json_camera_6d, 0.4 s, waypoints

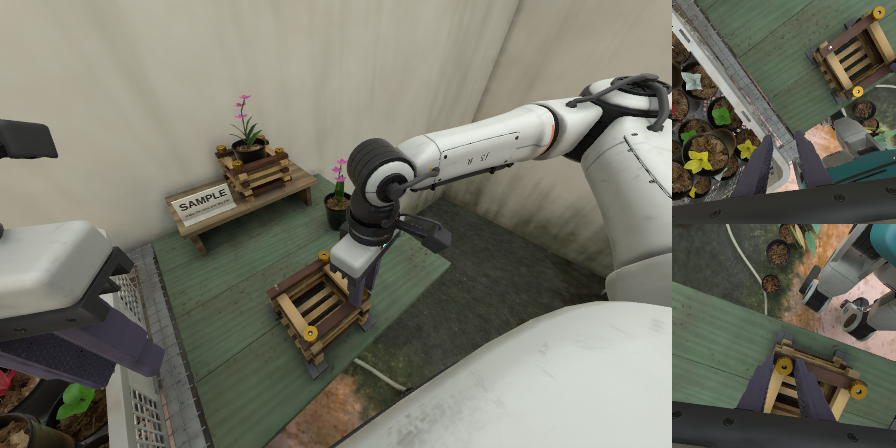R 50 130 432, 0 73 68, -63 53 -56, 32. L -211 141 224, -1 73 68, 97 -15 17, 35. Base. Camera 1305, 0 -73 -68
{"right": {"position": [0.050, 0.130, 0.432], "rotation": [0.775, 0.431, -0.462, -0.632, 0.531, -0.564], "gripper": 0.032}, "left": {"position": [-0.211, 0.141, 0.224], "rotation": [-0.223, -0.665, 0.713, 0.975, -0.148, 0.167], "gripper": 0.035}, "base": [0.000, 0.000, 0.000]}

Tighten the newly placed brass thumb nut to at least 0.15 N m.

{"right": {"position": [0.050, 0.130, 0.432], "rotation": [0.994, 0.076, -0.080, -0.111, 0.679, -0.726], "gripper": 0.000}, "left": {"position": [-0.210, 0.141, 0.224], "rotation": [-0.222, -0.666, 0.712, 0.975, -0.147, 0.167], "gripper": 0.034}, "base": [0.000, 0.000, 0.001]}
